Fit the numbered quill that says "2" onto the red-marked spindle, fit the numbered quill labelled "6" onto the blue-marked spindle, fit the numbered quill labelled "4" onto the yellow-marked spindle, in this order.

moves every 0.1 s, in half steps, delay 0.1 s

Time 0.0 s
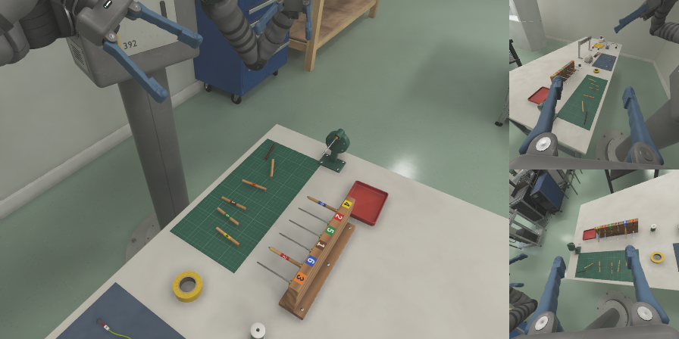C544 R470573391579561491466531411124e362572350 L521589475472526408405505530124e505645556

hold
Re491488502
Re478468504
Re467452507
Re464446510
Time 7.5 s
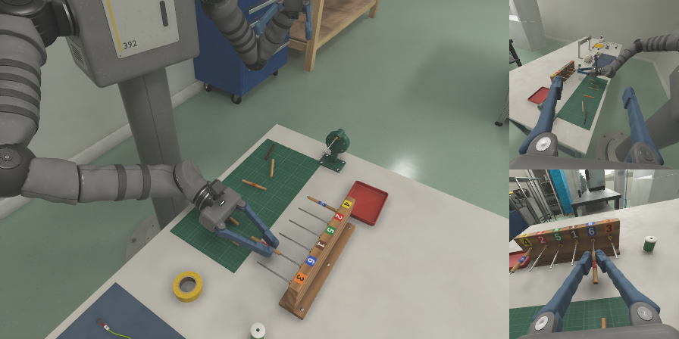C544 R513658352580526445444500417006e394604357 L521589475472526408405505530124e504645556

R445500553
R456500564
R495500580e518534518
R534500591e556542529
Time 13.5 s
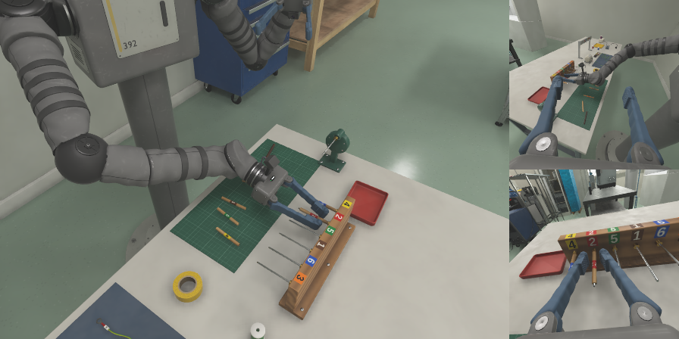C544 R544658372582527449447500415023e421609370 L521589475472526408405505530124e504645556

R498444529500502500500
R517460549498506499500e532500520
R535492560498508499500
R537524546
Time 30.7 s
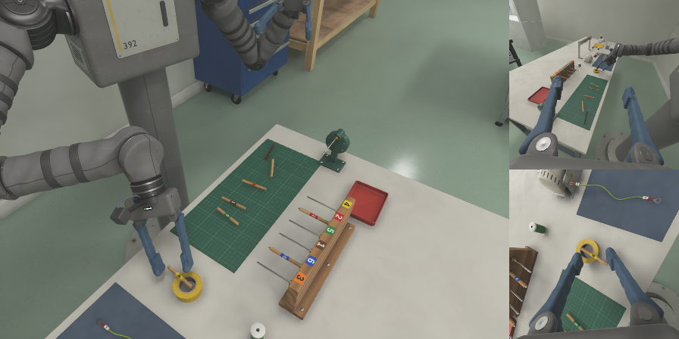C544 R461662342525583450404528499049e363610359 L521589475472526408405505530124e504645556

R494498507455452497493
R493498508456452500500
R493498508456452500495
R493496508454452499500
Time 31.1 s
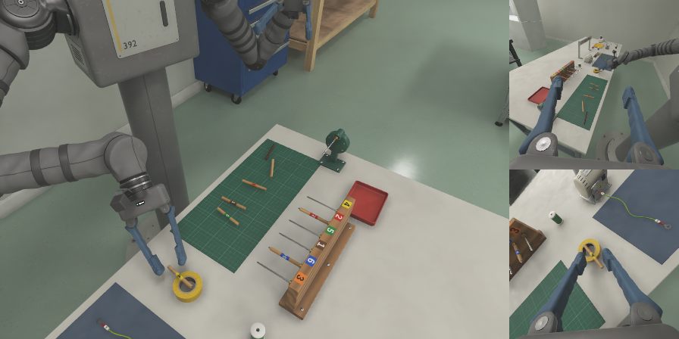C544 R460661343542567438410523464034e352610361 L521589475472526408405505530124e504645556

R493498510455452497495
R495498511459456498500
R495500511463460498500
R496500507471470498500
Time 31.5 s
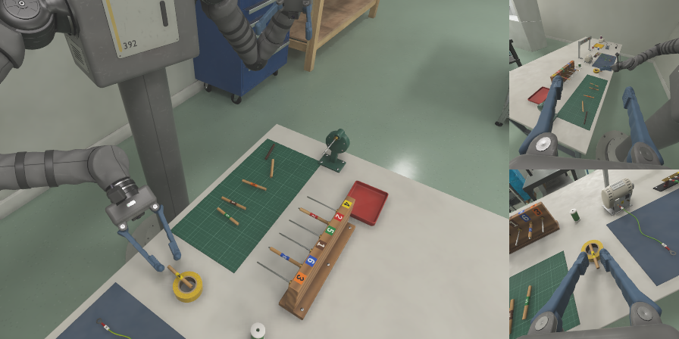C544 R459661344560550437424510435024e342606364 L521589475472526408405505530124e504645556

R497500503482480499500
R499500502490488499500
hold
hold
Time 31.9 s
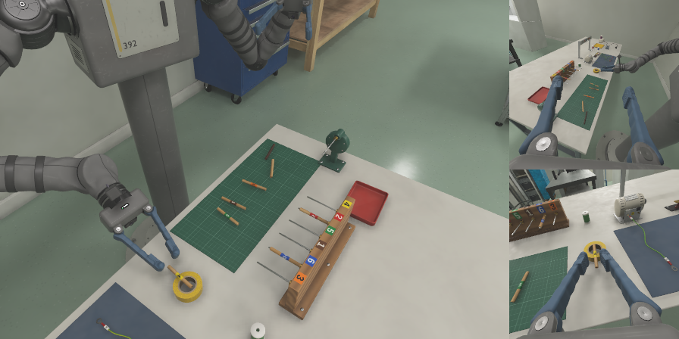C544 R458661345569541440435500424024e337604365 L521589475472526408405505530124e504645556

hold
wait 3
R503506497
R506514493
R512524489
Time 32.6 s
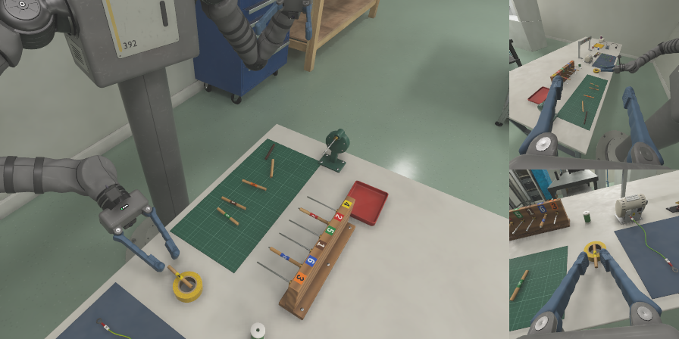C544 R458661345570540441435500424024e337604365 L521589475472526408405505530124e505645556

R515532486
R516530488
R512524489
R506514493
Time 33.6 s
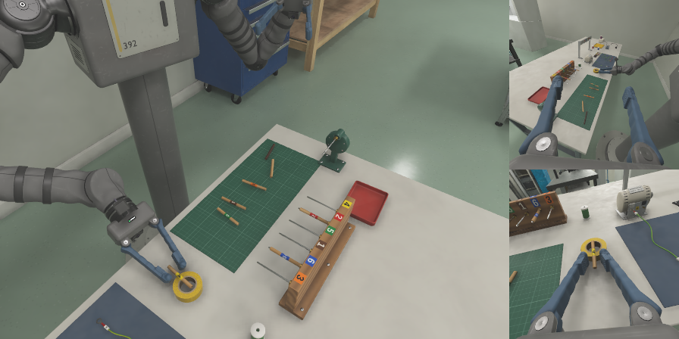C544 R461668342570540441435500424024e341608365 L521589475472526408405505530124e505645556

hold
hold
hold
hold
R500486500
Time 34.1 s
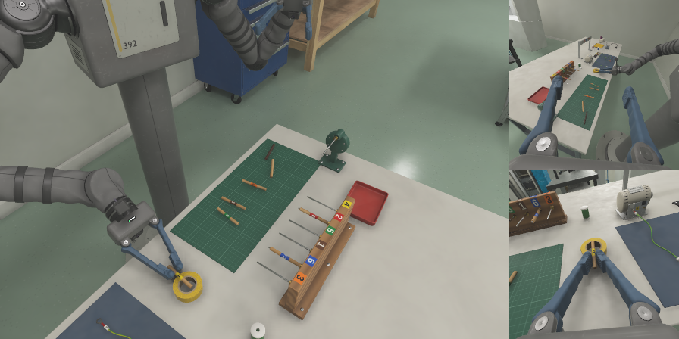C544 R461668342570540441435500424006e341608365 L521589475472526408405505530124e505645556

R503474503
R517458520
R534452541502498501500
R556462566
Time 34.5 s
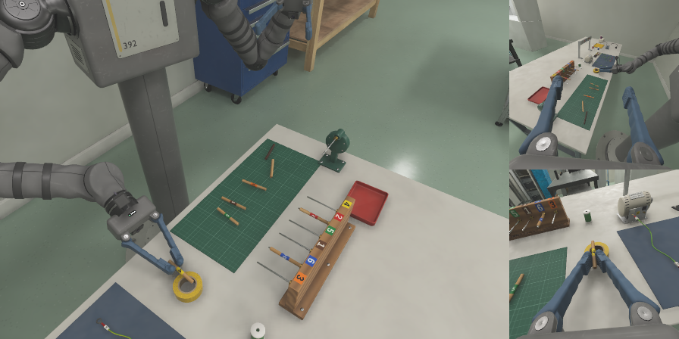C544 R463663344570540441435500424006e341607365 L521589475472526408405505530124e505645556

R573480586499496502500e574546495
R583492599
R584496604498494499500
R584498606
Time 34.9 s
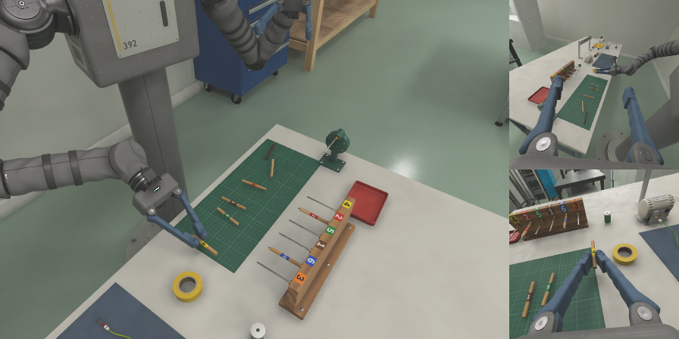C544 R476659359571541443437500422006e352614364 L521590475472526408405505530124e505645556

R584498604501494498500
R586498604
R585498602500494500500e607558542
R585498602e609554547
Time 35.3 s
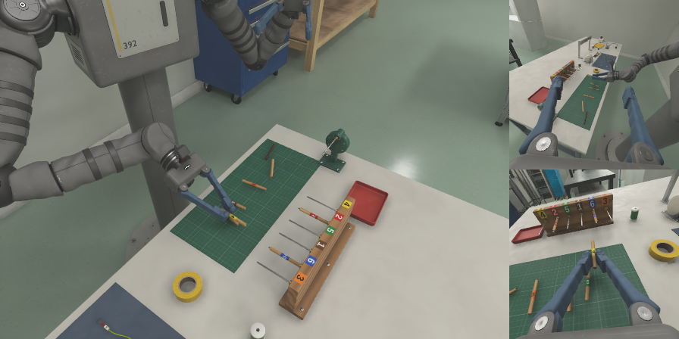C544 R491659378573541445440500420006e370627369 L521589475472526408405505530124e505645556

R584498604500494500500
R585498602502494501500
R585498594
R585496566500496500500
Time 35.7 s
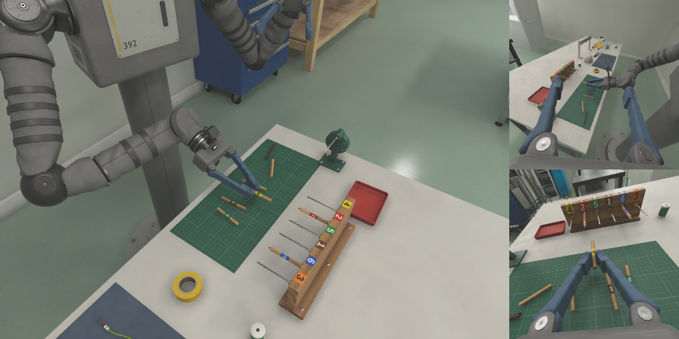C544 R506658396574541447442500418006e389636378 L521589475472526408405505530124e505645556

R579498536
R565498505
R552500486
R539500480
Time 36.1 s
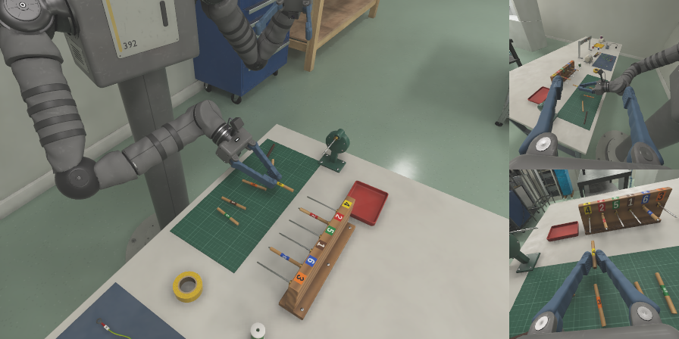C544 R519658402575541448443500418006e403638386 L521589475472526408405505530124e505645556

R530500482
R518498487
hold
hold
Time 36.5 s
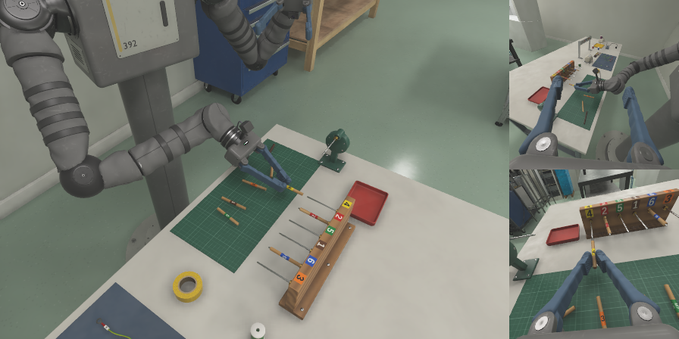C544 R524658399575541448443500418006e407636385 L521589475472526408405505530124e505645556

hold
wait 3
R503502497499500498500
R507502496
R510502493
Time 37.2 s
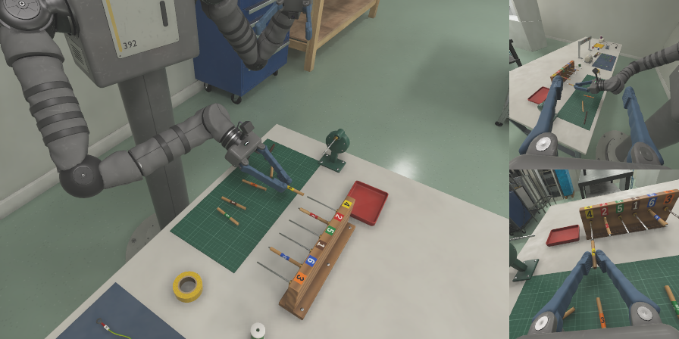C544 R525658398575540448443500418006e407636385 L521589475472526408405505530124e504645556

R512502495
R510502493
R510500493
R510500493
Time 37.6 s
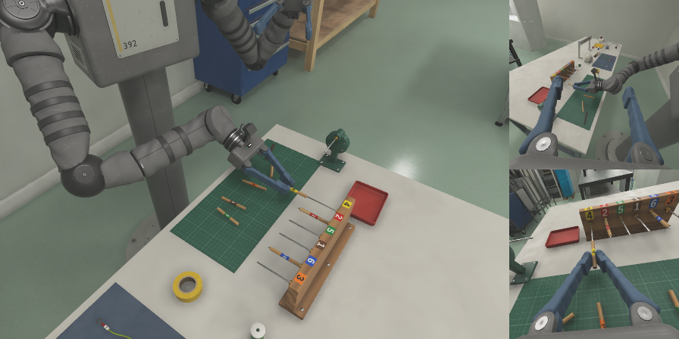C544 R527658397576540448443500418006e408635384 L521589475472526408405505530124e504645556

R510500493
R507500496
hold
hold
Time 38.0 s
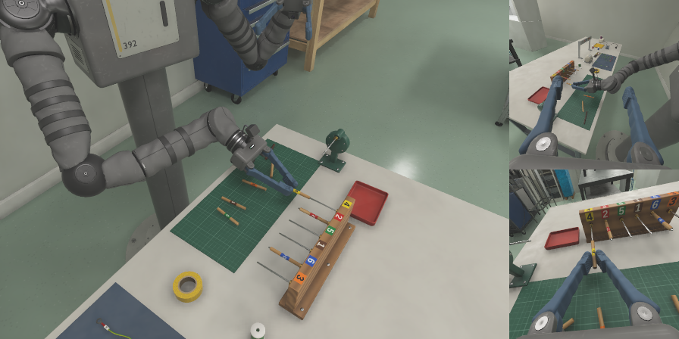C544 R528658396576540448443500418006e409634384 L521589475472526408405505530124e504645556

hold
R508500494
R518500489e513486491
R529500479
R534500475
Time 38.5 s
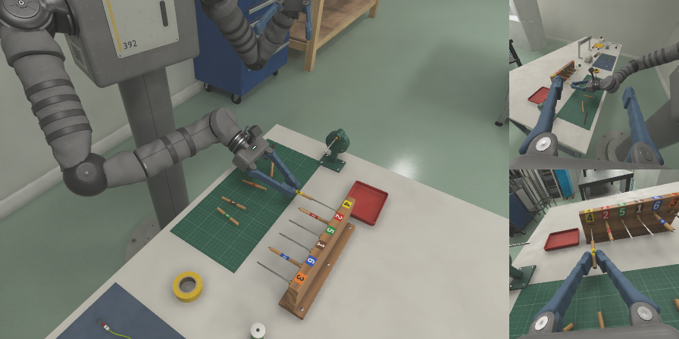C544 R530658395576539448443500418006e410634384 L521589475472526408405505530124e505645556

R537500473
R539500472
R541500472
R539500474
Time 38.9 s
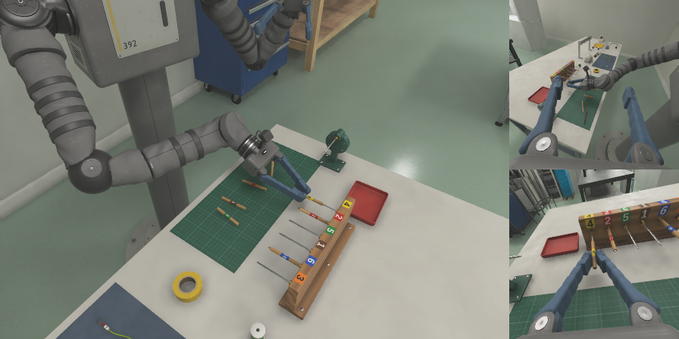C544 R537658390576540448443500418006e415630383 L521589475472526408405505530124e504645556

R534500477
R526500483
R518500487
R514500489
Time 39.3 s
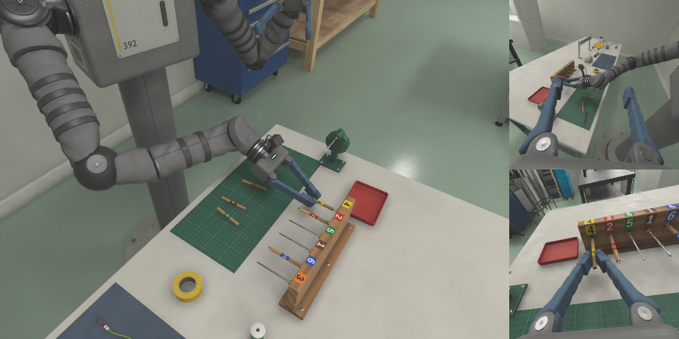C544 R542658386576540448443500418006e418627383 L521589475472526408405505530124e505645556

R508500494
hold
hold
R500500500
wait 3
R500500500500500500517
hold
hold
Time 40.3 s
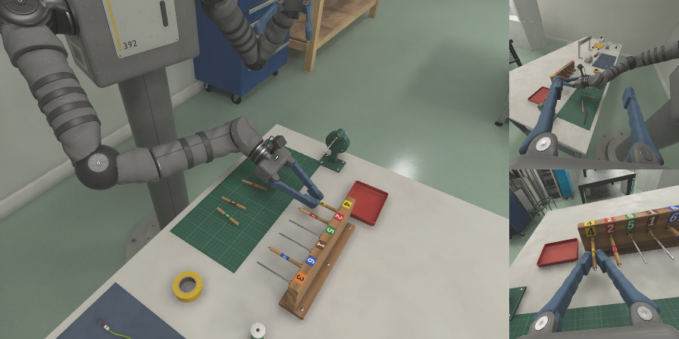C544 R543658386576540448443500418006e419627383 L521589475472526408405505530124e504645556

R502500499
hold
hold
hold
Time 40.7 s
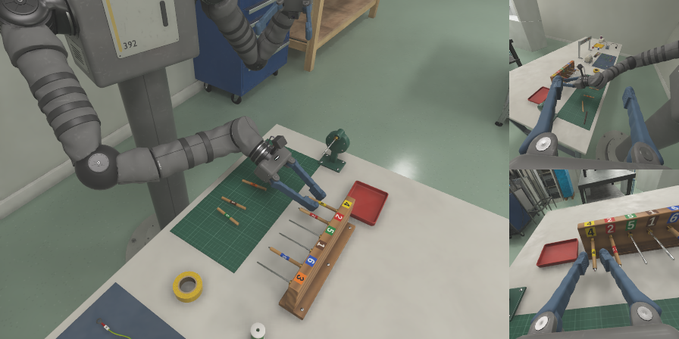C544 R544658386576540448443500418023e420627383 L521589475472526408405505530124e504645556

hold
R493492504
R485482510500500500503
R472464519500500500503
R459446528498500499514
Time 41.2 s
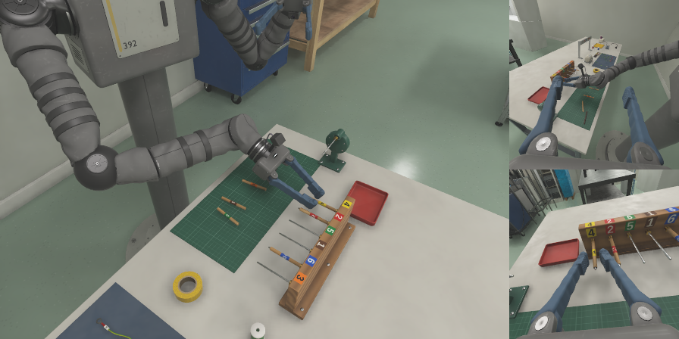C544 R542656387576540448443500418023e419627382 L521589475472526408405505530124e504645556

R443434539
R430430548500500500518
R428432548
R435440544500500500503
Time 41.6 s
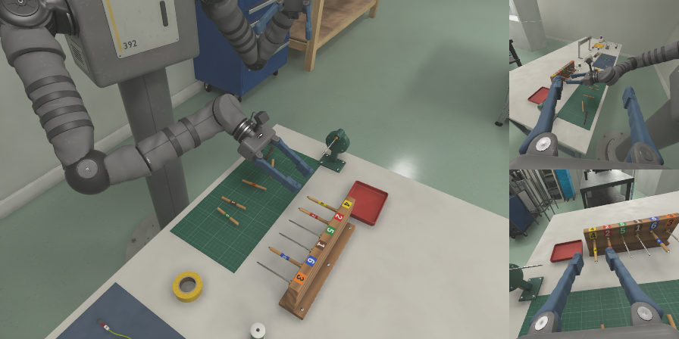C544 R532645394576540449444500417046e414629381 L521589475472526408405505530124e504645556

R451456532
R467472520
R485484510
hold
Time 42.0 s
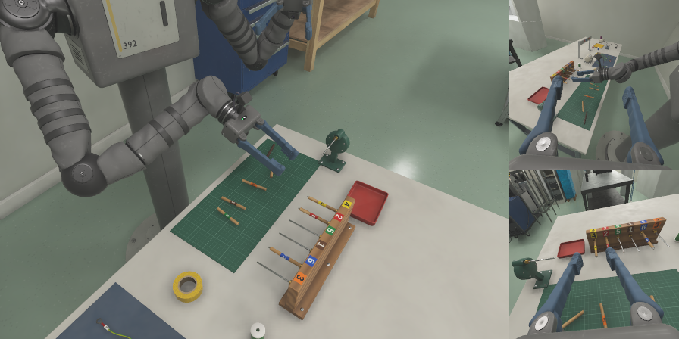C544 R523637399576539449444500417049e410632382 L521589475472526408405505530124e504645556

hold
hold
hold
hold
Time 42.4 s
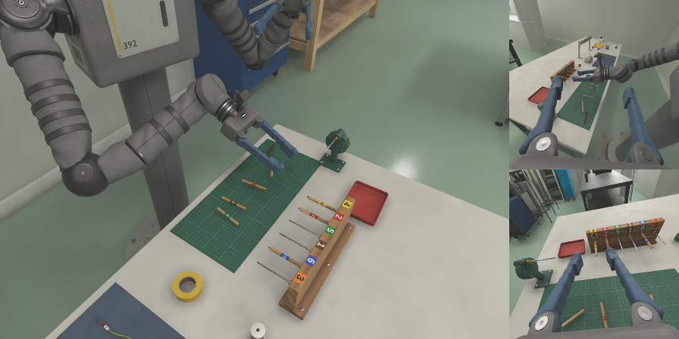C544 R523637400576539448444500417049e410633383 L521589475472526408405505530124e504645556

hold
hold
hold
hold
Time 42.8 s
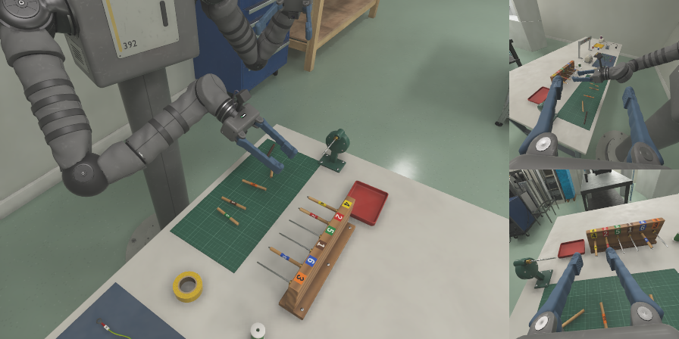C544 R523637400576539448444500417049e410633383 L521589475472526408405505530124e504645556

hold
hold
hold
hold
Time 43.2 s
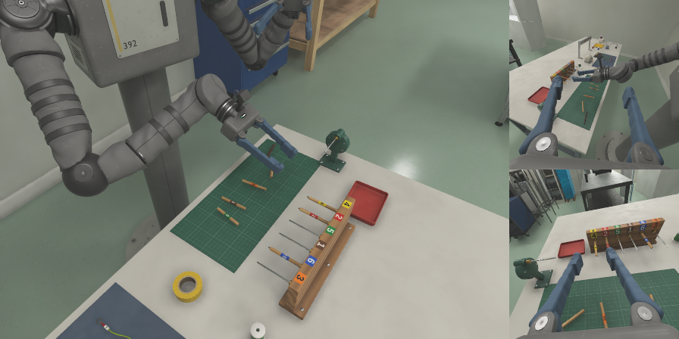C544 R523637400576539448444500417049e410633383 L521589475472526408405505530124e504645556

done
